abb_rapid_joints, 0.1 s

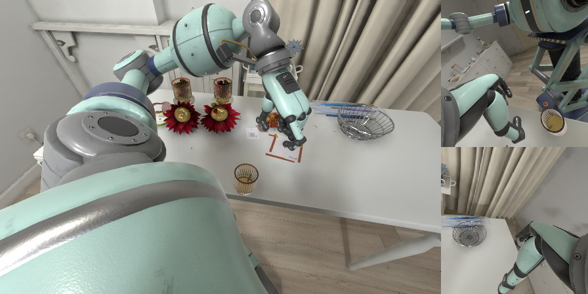R joints 111 9 -80 66 -108 90 -124, 645 6 347, 0 0 -100, 100 0 0, 96, tips 15 -12 123, 21 106 124, 4 106 125, -13 107 122. L joints 57 72 -36 130 120 -82 -36, 342 224 185, -1 -3 -100, 7 100 -3, 30, tips 16 -16 107, 16 -78 108, 7 -44 74, -10 -40 66. Torso joints 262. Camera 92 66 457, 38 56 -74, 82 -57 -1
T_ROB_R: MoveAbsJ [111.3,9.0,-79.7,66.4,-108.0,90.4,-124.2], vmax, fine, tool0;
T_ROB_R: g_MoveTo 96.0;
T_ROB_R: Set_thumb [14.9,-12.0,123.1];
T_ROB_R: Set_index [21.1,105.6,124.2];
T_ROB_R: Set_middle [3.9,106.3,125.3];
T_ROB_R: Set_ring [-12.6,106.7,121.6];
T_ROB_L: MoveAbsJ [56.5,71.8,-35.9,129.8,119.6,-81.9,-36.2], vmax, fine, tool0;
T_ROB_L: g_MoveTo 29.9;
T_ROB_L: Set_thumb [16.0,-15.8,107.1];
T_ROB_L: Set_index [16.1,-77.7,107.7];
T_ROB_L: Set_middle [6.5,-43.8,74.1];
T_ROB_L: Set_ring [-10.0,-40.1,66.1];
Set_torso [262.1];

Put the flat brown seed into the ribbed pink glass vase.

Stop;
